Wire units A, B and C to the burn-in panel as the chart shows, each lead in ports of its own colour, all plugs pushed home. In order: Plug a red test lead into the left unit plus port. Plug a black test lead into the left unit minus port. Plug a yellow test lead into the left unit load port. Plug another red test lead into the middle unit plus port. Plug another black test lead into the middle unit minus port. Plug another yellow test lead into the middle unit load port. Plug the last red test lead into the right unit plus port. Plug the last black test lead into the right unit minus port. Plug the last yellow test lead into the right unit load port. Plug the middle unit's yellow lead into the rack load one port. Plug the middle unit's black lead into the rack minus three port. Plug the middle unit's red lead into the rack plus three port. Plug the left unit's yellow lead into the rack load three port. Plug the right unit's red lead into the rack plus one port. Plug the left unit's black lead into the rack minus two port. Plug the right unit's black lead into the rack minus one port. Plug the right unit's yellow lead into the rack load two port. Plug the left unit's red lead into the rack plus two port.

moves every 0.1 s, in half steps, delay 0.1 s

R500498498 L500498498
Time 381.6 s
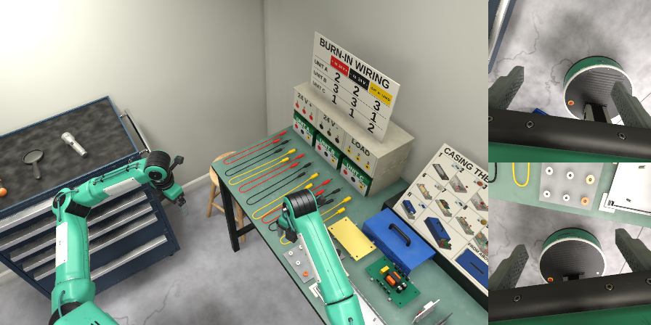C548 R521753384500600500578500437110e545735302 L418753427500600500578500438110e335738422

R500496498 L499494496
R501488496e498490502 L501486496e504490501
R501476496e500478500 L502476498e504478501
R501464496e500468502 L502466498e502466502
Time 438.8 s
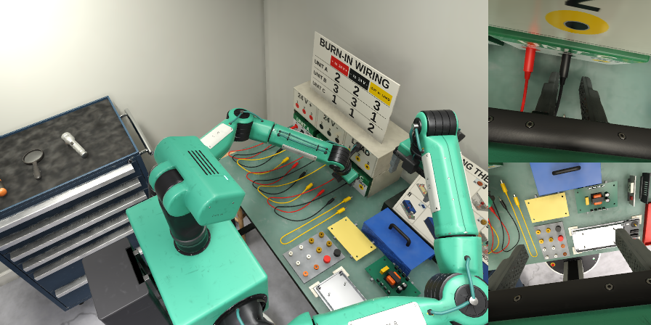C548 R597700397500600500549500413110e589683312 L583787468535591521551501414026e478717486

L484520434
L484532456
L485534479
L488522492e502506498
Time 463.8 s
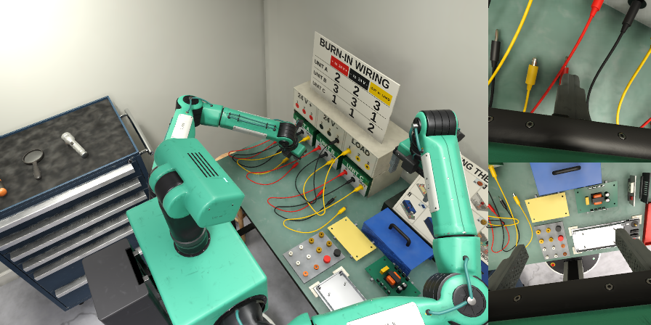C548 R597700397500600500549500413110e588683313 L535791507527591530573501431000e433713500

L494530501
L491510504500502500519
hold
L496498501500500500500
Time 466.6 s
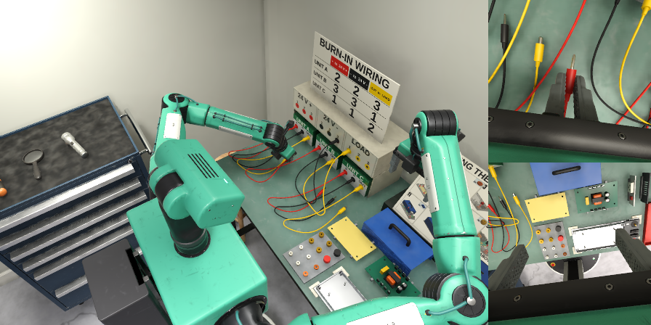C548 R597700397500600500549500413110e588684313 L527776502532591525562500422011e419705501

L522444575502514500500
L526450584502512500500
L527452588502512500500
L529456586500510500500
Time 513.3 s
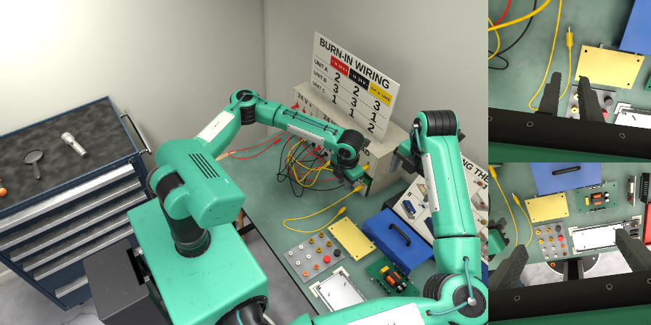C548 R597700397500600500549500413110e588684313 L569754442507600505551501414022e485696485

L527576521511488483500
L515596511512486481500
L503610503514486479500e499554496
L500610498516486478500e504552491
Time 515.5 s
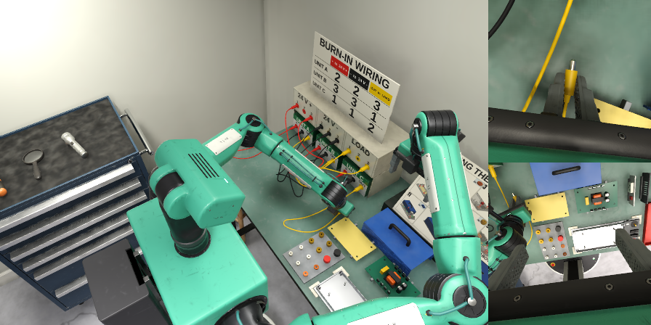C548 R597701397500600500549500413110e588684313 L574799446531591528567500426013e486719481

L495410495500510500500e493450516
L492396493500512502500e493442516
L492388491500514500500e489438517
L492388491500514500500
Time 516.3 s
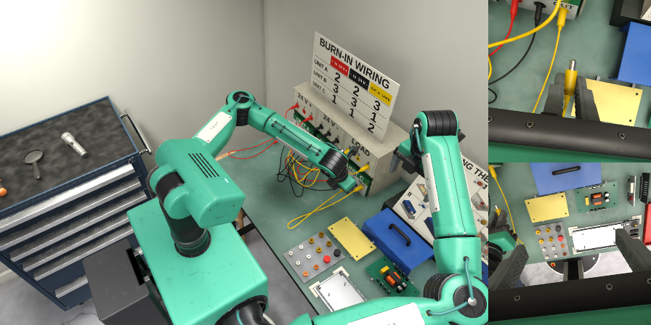C548 R597700397500600500549500413110e588684313 L572758446535591522552500414013e479697489

L505466572e467482517
L511486590e467492517
L514506595e474502512
L519520586
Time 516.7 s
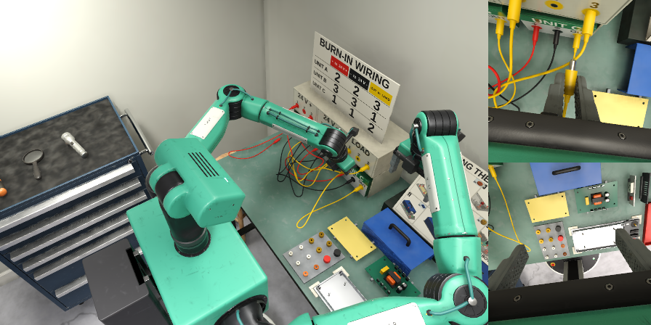C548 R597700397500600500549500413110e589683313 L574754463535591521550500414013e472695492

L525530558
L527530531
L516522509
L506506499
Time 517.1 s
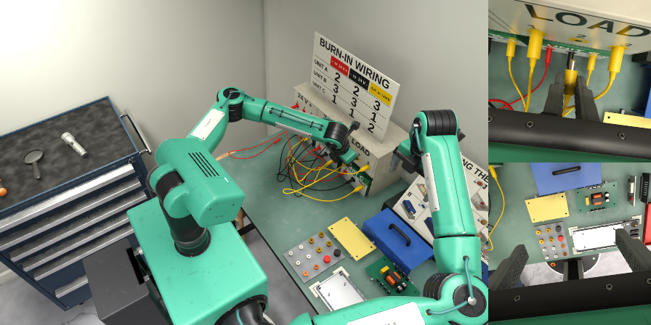C548 R597701397500600500549500413110e588684313 L579761472535591521550500414013e473698492

hold
hold
hold
hold
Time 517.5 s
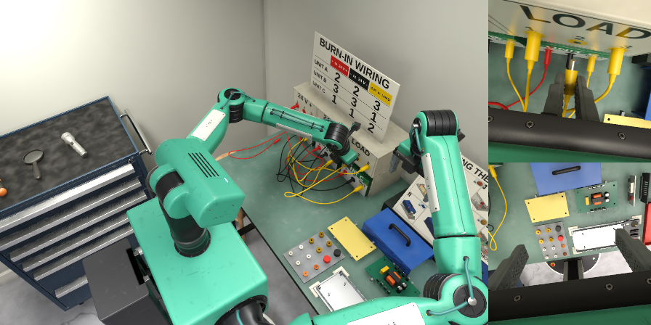C548 R597700397500600500549500413110e588684313 L579761472536591521551500414013e473698492

hold
L498498498
hold
hold
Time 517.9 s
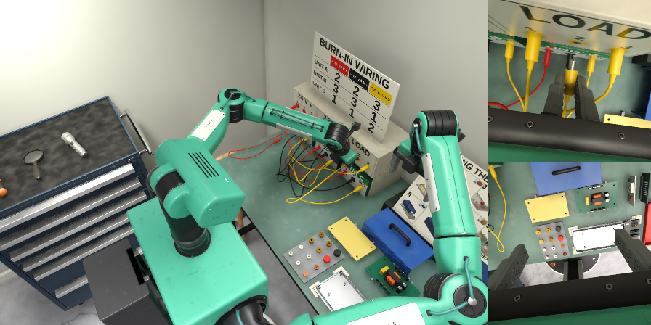C548 R597700397500600500549500413110e588684313 L579761472536591521551500414013e473698492

L509496504
L520494508
L522496508
L518498506
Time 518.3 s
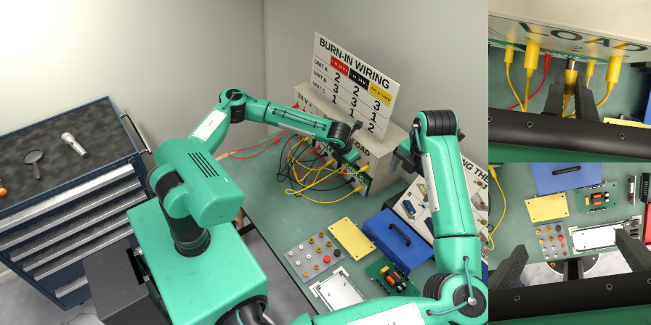C548 R597700397500600500549500413110e588684313 L582760474535591521551500414013e475699491

L514496507
L514496507
L516496509
L519494510
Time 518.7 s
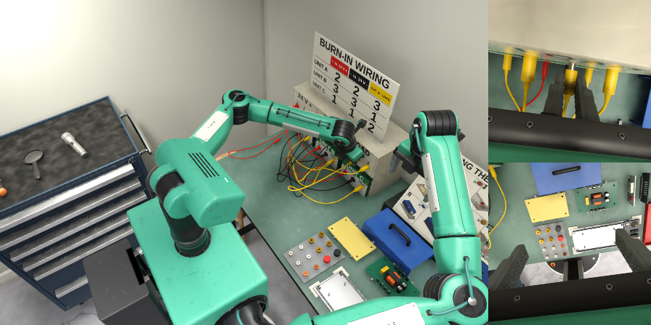C548 R597700397500600500549500413110e588684313 L585760475535591521550500414013e477699489

L516494509
hold
hold
hold
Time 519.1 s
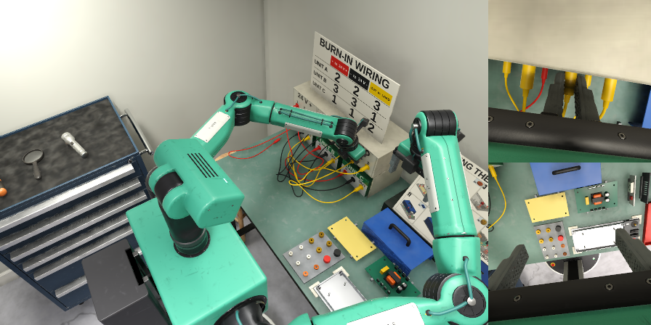C548 R597700397500600500549500413110e588684313 L586760476534592521550500414013e479699489

hold
hold
hold
hold
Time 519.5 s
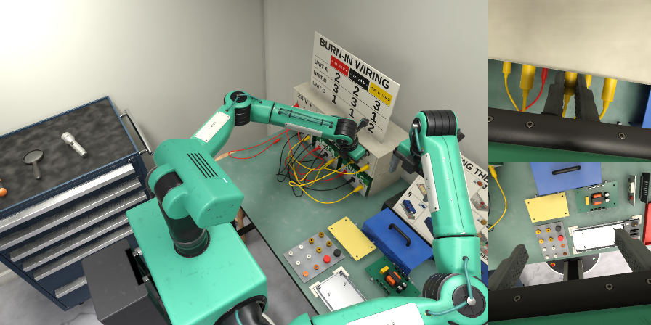C548 R597700397500600500549500413110e588684313 L586760476534592521550500414013e479699489

hold
L502496502
L500496500501500496514
L500496500502500498508
hold
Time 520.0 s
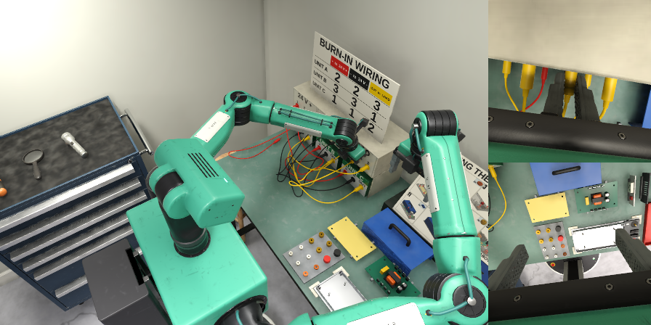C548 R597701397500600500549500413110e588684313 L587760476535591521550500414027e478699489

L497496497
L495492495
L484472491e495484505
L472456494e482476510
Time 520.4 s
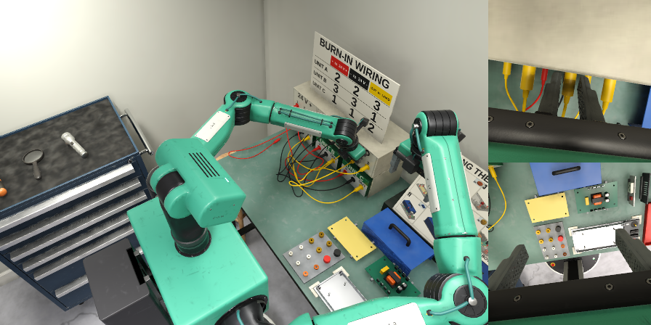C548 R597700397500600500549500413110e588684313 L586759476535591521550500414021e477698490

L451458519498500502500e460482521
Re500496500 L431476550495500507503e442490527
L421492570494500510500e431498529
L418500575494500510494e432504527
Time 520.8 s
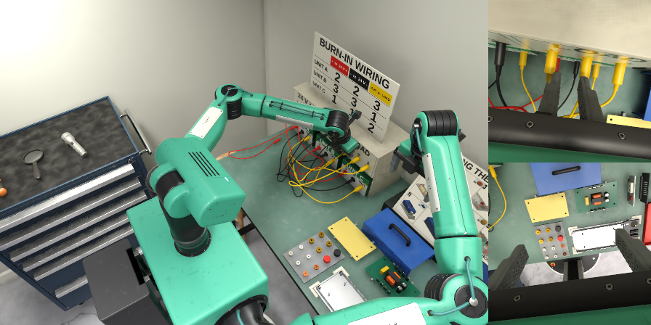C548 R597701397500600500549500413110e589683312 L575753482533592519550500414024e465695495

Re499498504 L418500577494500510500e431500523
L420498577494500511500
L420498575494500511500
L420496575494500510500
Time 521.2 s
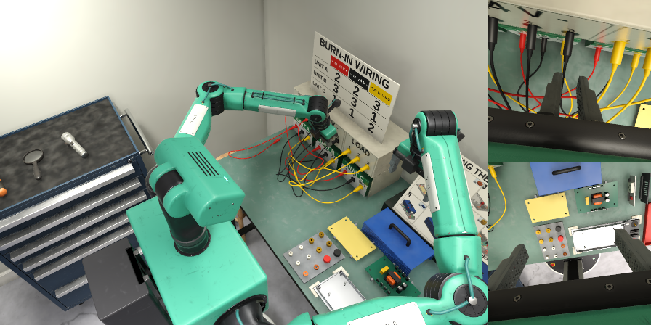C548 R597701397500600500549500413110e588683312 L558753498526595515550500413018e450695500

L418498577496498509500
L418498577496498509500e446496506
L418500577494500511500
L420498577494500511500
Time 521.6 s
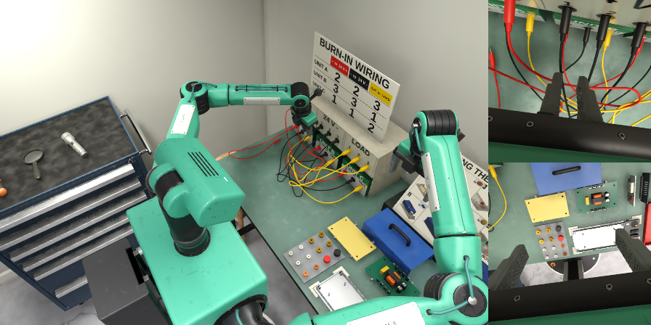C548 R597701397500600500549500413110e588683313 L541753515520597511551500414018e436695501

L420496577496500509500
L420498575496500509500
L420498575494500511500e473498500
L423498572494500511500e479492498
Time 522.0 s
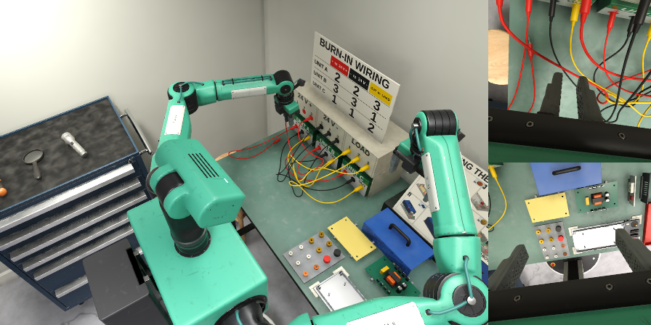C548 R597700397500600500549500413110e588683312 L524753531513599507550500414018e427695502

L433496561498500509500e484494499
L450496545497500507500e489502498
L473496524
hold
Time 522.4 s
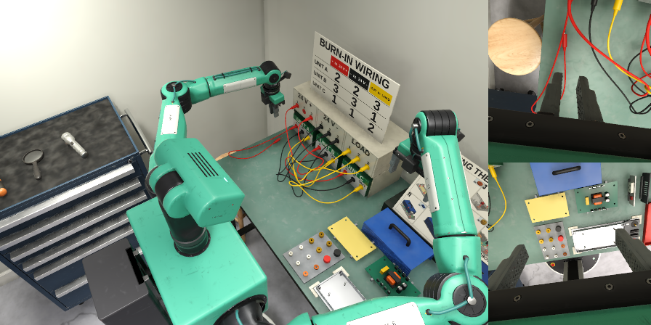C548 R597700397500600500549500413110e588683312 L511753543507600504550500414018e423695502

hold
hold
hold
hold
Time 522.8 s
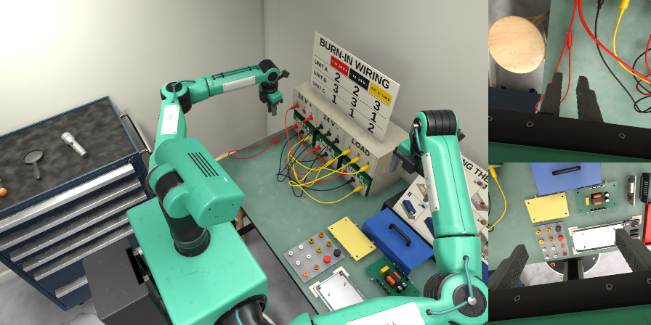C548 R597700397500600500549500413110e588683312 L511754544507600504550500414018e423695502

L499496496
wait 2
L499496496
hold
L503500497502500498481
L522514497505496495500
L540534497508494490500
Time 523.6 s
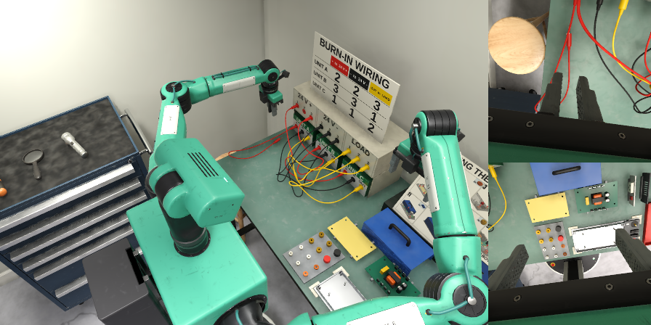C548 R597700397500600500549500413110e588683312 L513755544508600505551500414000e424695502

L540564497511490483500
L526588498514488479500
L510602498515486476500
L500606498517486476500e481530498
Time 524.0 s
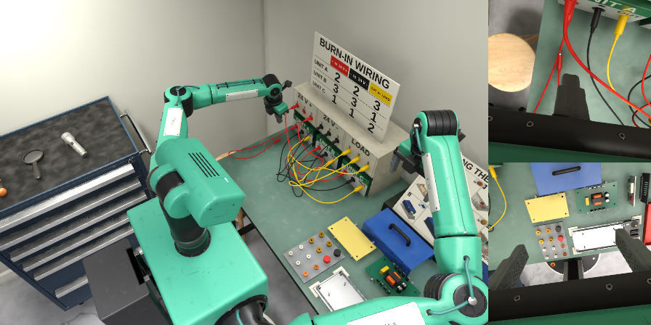C548 R597701397500600500549500413110e588683312 L520772544520597515558501419000e423701501

L497604497515486476500
L499596496514488479500
L497580497510494488500
L496560499
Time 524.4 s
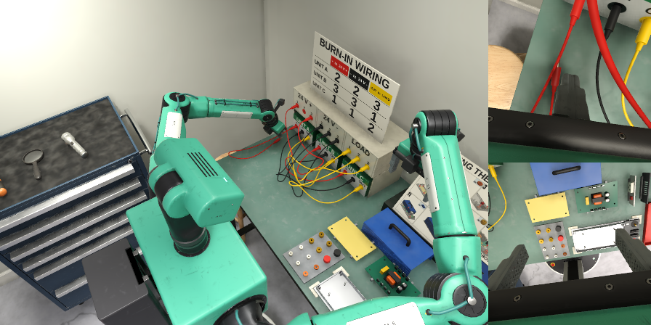C548 R597700397500600500549500413110e588683312 L520792544531591526564500423000e421707501

L488532511
L480510521
L483496516
L491496506500500500519
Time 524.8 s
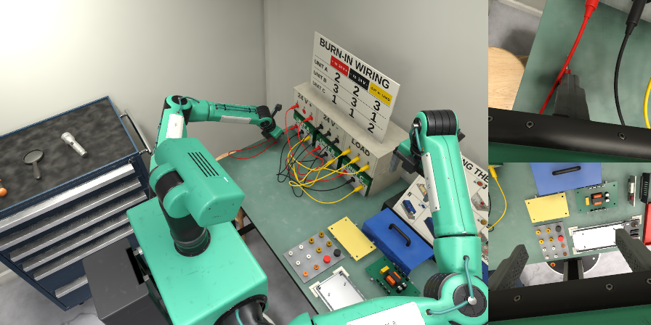C548 R597700397500600500549500413110e588683312 L517797547532591527564500423000e420709501

L498496498
hold
hold
L500498498
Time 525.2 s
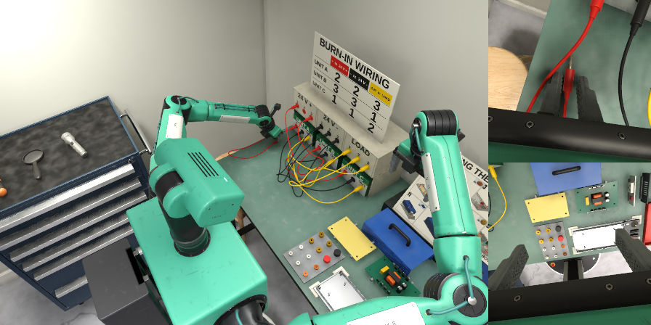C548 R597700397500600500549500413110e588683312 L517796548531591527564500423019e420709501

L500506498
L499514496
L499516496
L500512498
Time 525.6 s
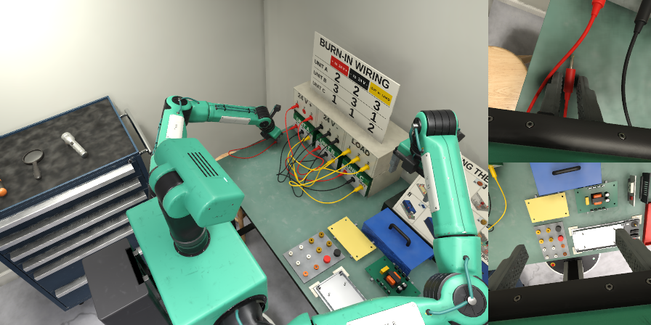C548 R597700397500600500549500413110e588683312 L517799547531591527564500423019e421710500

L500506498
hold
hold
L500502498500500500488
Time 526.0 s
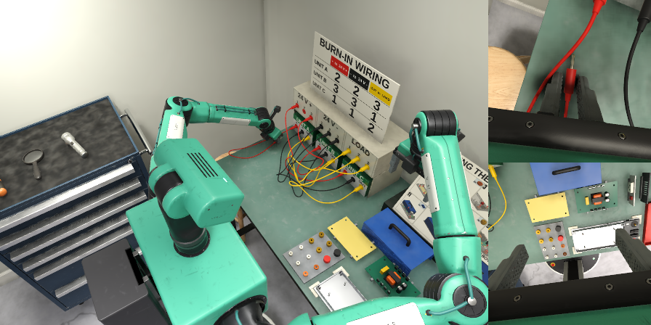C548 R597700397500600500549500413110e588683312 L517800548532591527564500423019e421710500

hold
L499502496
hold
hold
hold
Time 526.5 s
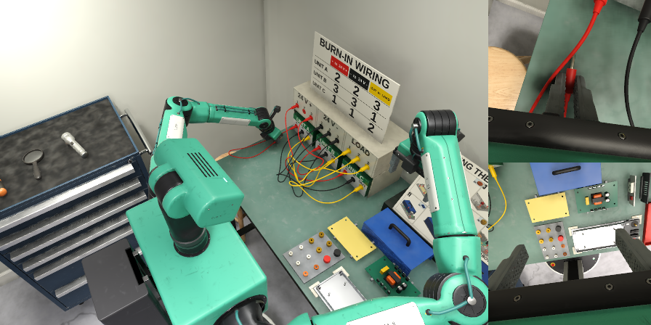C548 R597700397500600500549500413110e588683312 L517800548532591527564500423011e421710500

L479496480
L459486464e456482497
L450462460500502500500e444472496
L459436462500504498500
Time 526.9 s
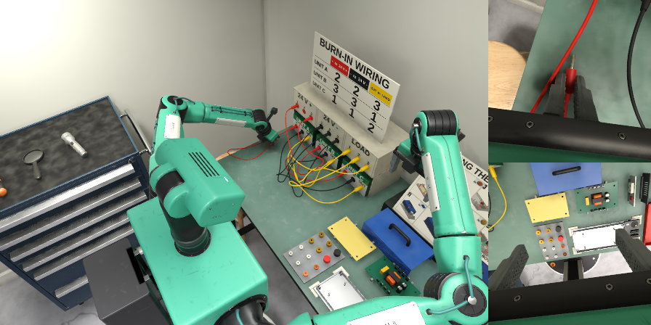C548 R597701397500600500549500413110e588683312 L510797542532591527564500423011e413707500

L474414473500508500500
L489400486500510500500
L496392493500512500500
L496392493500512500500
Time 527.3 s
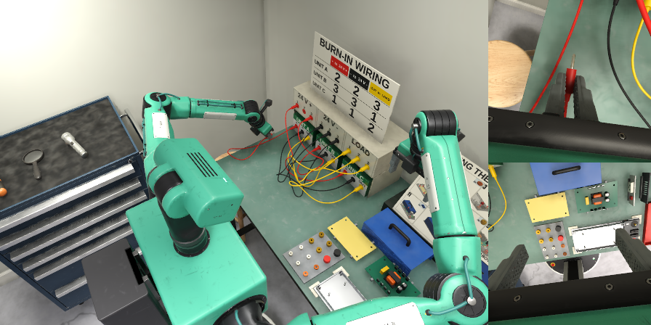C548 R597700397500600500549500413110e588683312 L507778539534591525559500419011e403701498

L499394494500512500500
L507400494500512500500
L524420499500510500500
L546442502500506502500
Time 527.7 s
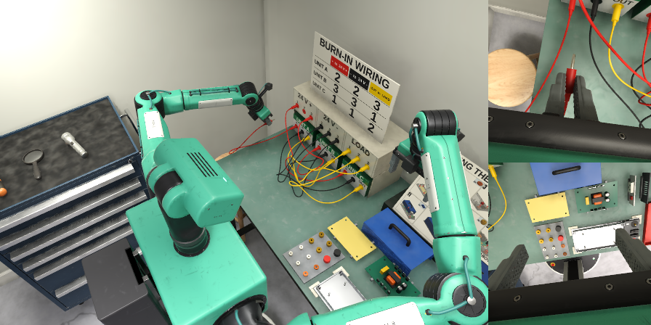C548 R597700397500600500549500413110e588683312 L508758538536591522552500414011e401699497

L569466508e572492519
L588484512500502500500e590494519
L593504515e598500516
L583520517
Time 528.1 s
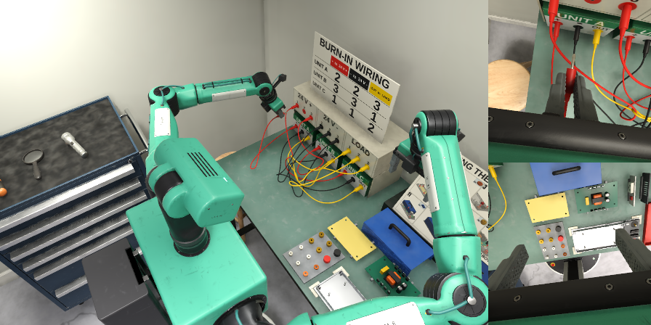C548 R597701397500600500549500413110e588683312 L525755541536591520550500413011e417698501

L561528516
L538530514
L518518508
hold
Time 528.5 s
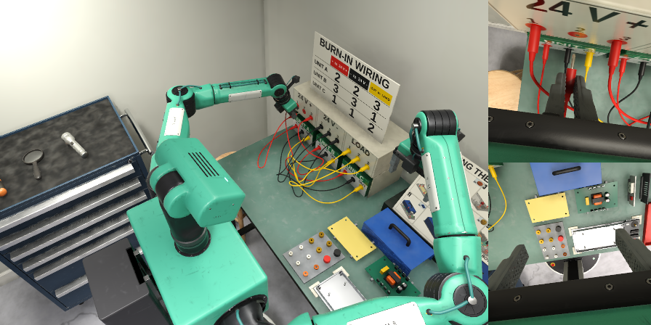C548 R597700397500600500549500413110e588683312 L535760544536591521550500413011e428700502

hold
hold
hold
L511498504
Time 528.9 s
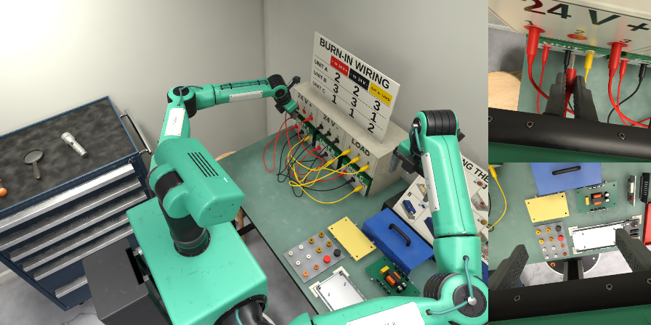C548 R597700397500600500549500413110e588683312 L535760544536591521550500414011e428700502

L521498510
L523498509
L518496506
L516496507
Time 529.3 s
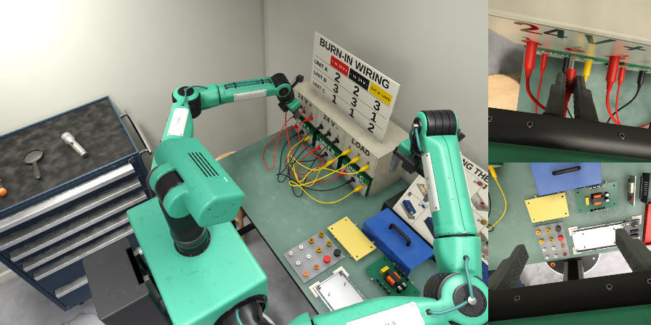C548 R597701397500600500549500413110e588683312 L539761547536591521550500414011e433700502

L518496508
L523496511
L525498513
L518498508
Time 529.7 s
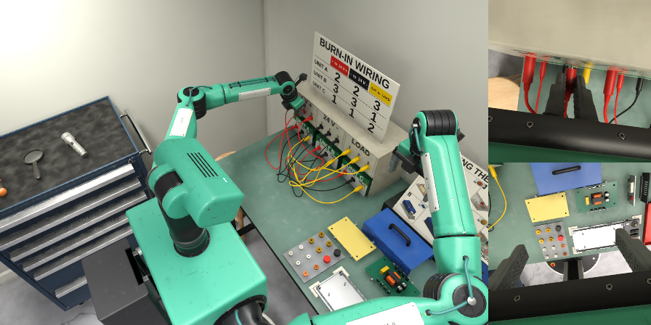C548 R597700397500600500549500413110e588683312 L543760549535591520550500413011e438701501

hold
hold
L502498502
L500498498502498498519
hold
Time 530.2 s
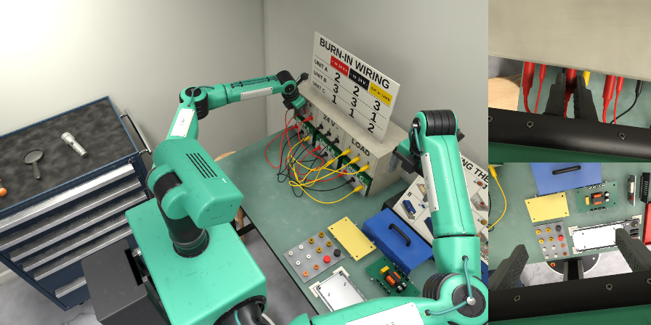C548 R597700397500600500549500413110e588683313 L543760549535591520550500414011e438701501

hold
L497496497502500500500
L495490495
L488472490
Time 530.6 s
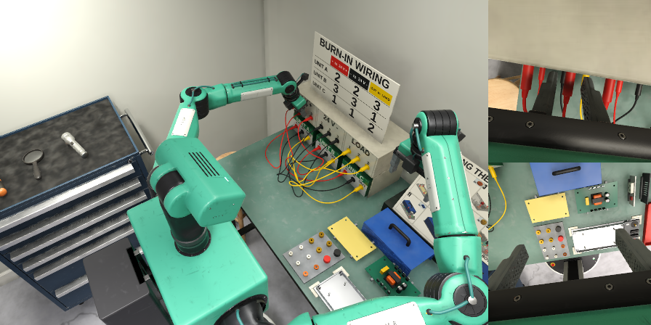C548 R597701397500600500549500413110e588683312 L543760549536591521551500414030e438701501

L476456483e478480503
L456448467
L440452450
L429460438
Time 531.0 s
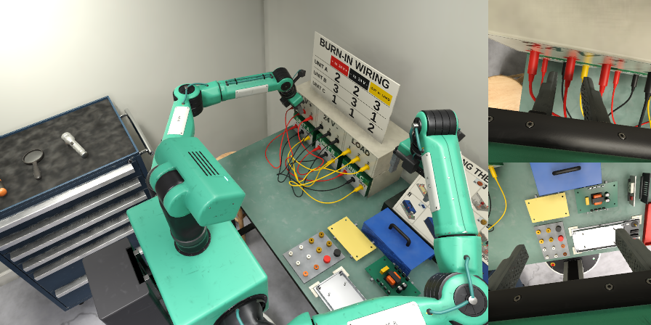C548 R597701397500600500549500413110e589683312 L537752545536591522551501414030e427697502

L426466434
L426468434
L427468436
L439474446
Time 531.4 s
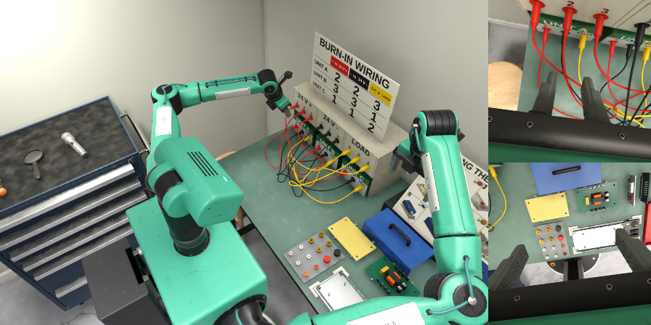C548 R597700397500600500549500413110e588683312 L522745532536591522551501414030e409696500

L454480459
L477488476
L492496490
hold
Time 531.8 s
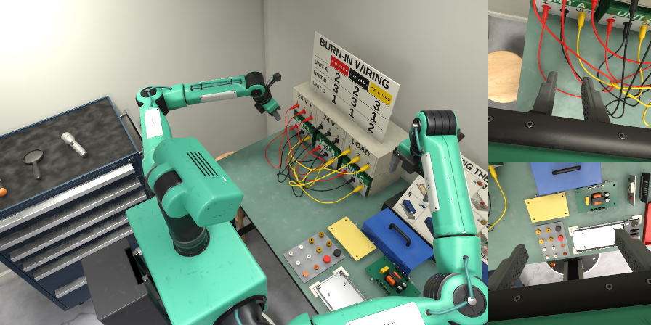C548 R597700397500600500549500413110e588683312 L514742525536591522551501414030e403696498

hold
hold
hold
hold
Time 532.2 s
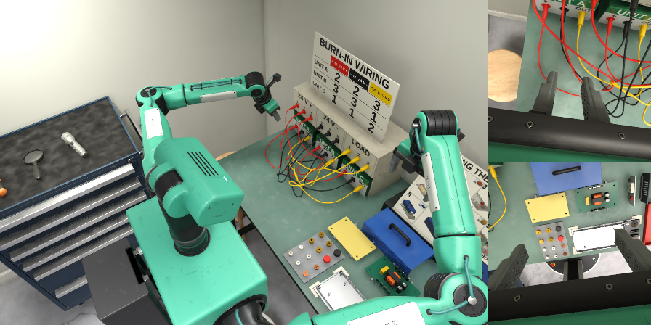C548 R597700397500600500549500413110e589683312 L514742525536591521551500414030e402696498

hold
hold
hold
hold
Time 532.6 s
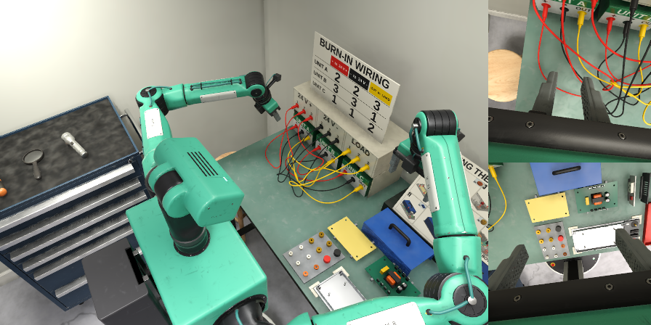C548 R597700397500600500549500413110e588683312 L514742525536591521551500414030e402696498

hold
hold
hold
hold
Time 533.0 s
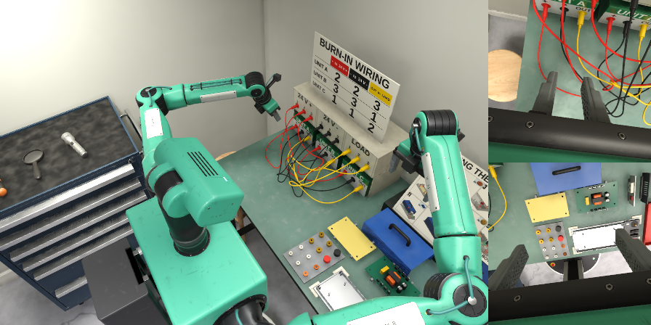C548 R597700397500600500549500413110e588683312 L514742525536591521551500414030e403696498

done
